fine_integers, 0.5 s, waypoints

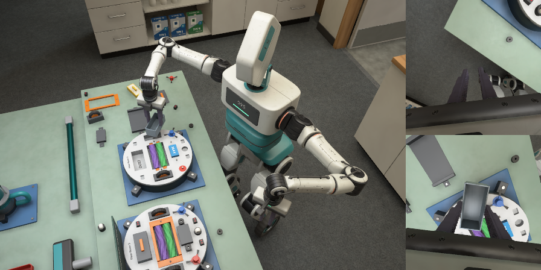R 398 -343 163, -1 0 -100, -53 85 0, 55. L 382 399 208, 0 0 -100, 32 -95 0, 25. Base. Camera 948 705 1440, -41 -50 -77, -77 64 -1
39778,-34300,16308,8626,-30125,-40,5510,38194,39865,20781,-30978,-5158,11,2517,0,0,0

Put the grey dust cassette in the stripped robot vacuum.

56831,-25145,15324,17137,-26313,-80,4911,38191,39872,20769,-31007,-5156,-6,2517,12,-5,0
